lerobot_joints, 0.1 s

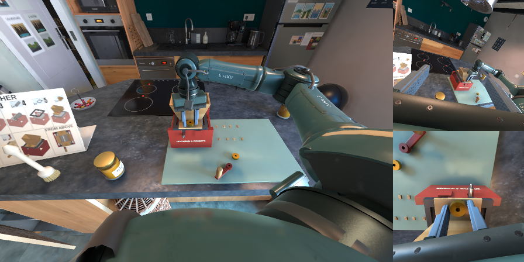R joints 87 46 -80 102 -91 97 -112, 465 -202 158, 0 0 -100, 22 98 0, 35. L joints 20 62 48 105 -53 86 -8, 342 390 476, 58 -81 -7, -78 -58 22, 110. Torso joints 491. Base. Head -28 44. Camera 102 -38 493, 63 -34 -70, -47 -88 0
{"right_j1.pos": 86.7, "right_j2.pos": 45.8, "right_j3.pos": -80.4, "right_j4.pos": 101.8, "right_j5.pos": -90.9, "right_j6.pos": 97.4, "right_j7.pos": -111.5, "right_grip.pos": 32, "left_j1.pos": 19.5, "left_j2.pos": 62.1, "left_j3.pos": 47.5, "left_j4.pos": 105.4, "left_j5.pos": -53.3, "left_j6.pos": 86.2, "left_j7.pos": -7.7, "left_grip.pos": 100, "t1.pos": 491.3, "forward.pos": 0.0, "left.pos": 0.0, "turn_left.pos": 0.0, "pan.pos": -28.0, "tilt.pos": 44.0}

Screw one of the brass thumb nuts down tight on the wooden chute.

{"right_j1.pos": 86.4, "right_j2.pos": 46.0, "right_j3.pos": -80.0, "right_j4.pos": 101.9, "right_j5.pos": -91.0, "right_j6.pos": 97.6, "right_j7.pos": -136.6, "right_grip.pos": 15, "left_j1.pos": 19.5, "left_j2.pos": 62.1, "left_j3.pos": 47.5, "left_j4.pos": 105.4, "left_j5.pos": -53.3, "left_j6.pos": 86.2, "left_j7.pos": -7.7, "left_grip.pos": 100, "t1.pos": 491.2, "forward.pos": -0.1, "left.pos": 0.1, "turn_left.pos": 0.0, "pan.pos": -27.9, "tilt.pos": 44.0}
